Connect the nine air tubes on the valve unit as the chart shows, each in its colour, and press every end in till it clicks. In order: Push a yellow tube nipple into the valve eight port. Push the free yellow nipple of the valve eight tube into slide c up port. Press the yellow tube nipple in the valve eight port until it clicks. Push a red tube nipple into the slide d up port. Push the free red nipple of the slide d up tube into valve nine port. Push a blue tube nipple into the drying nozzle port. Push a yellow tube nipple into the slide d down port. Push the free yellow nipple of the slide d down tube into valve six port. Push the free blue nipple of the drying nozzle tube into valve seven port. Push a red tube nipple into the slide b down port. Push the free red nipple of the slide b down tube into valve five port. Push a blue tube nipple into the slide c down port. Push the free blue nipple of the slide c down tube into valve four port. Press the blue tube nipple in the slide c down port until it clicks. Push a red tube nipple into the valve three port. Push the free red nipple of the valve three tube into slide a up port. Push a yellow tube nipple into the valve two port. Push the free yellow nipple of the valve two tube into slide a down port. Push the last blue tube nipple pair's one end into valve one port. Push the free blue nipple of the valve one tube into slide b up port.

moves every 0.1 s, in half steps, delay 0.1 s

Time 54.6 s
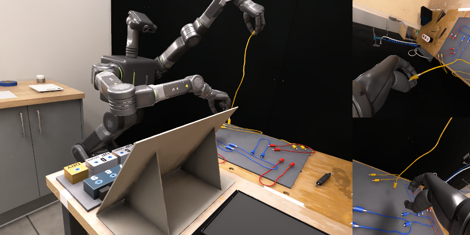C519 R560570494539591518582458538034t515522624i523571625m506571625r490540567l479539560e458549433 L593476525541585534436500577009t515466624i524442626m506442625r490458556l478458551e519485568

hold
hold
hold
hold
hold
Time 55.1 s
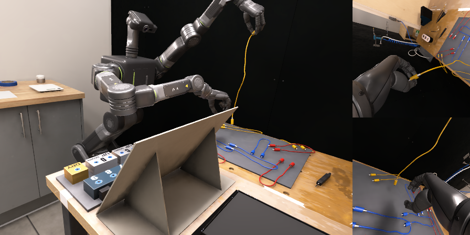C519 R560570494539591518582458538034t515522624i523571625m506571625r490540567l479539560e458549433 L593476525541585534436500577009t515466624i524442626m506442625r490458556l478458551e519485568

hold
hold
hold
hold
hold
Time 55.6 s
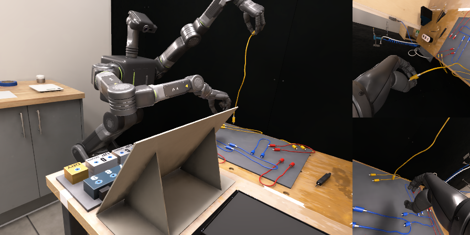C519 R560570494539591518582458538034t515522624i523571625m506571625r490540567l479539560e458549433 L593476525541585534436500577009t515466624i524442626m506442625r490458556l478458551e519485568

hold
hold
Lt500486495i498508497m500505498
hold
hold
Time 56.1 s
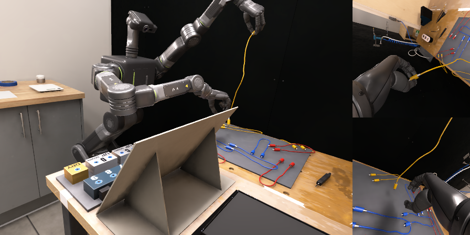C519 R560570494539591518582458538034t515522624i523571625m506571625r490540567l479539560e458549433 L593476525541585534436500577009t515466624i524443626m507442625r490458556l478458551e519485568

hold
hold
hold
hold
hold
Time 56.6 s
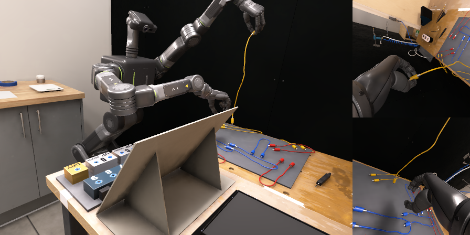C519 R560570494539591518582458538034t515522624i523571625m506571625r490540567l479539560e458549433 L593476525541585534436500577009t514466624i524443626m507442625r490458556l478458551e519485568

hold
hold
hold
hold
Lt502486496
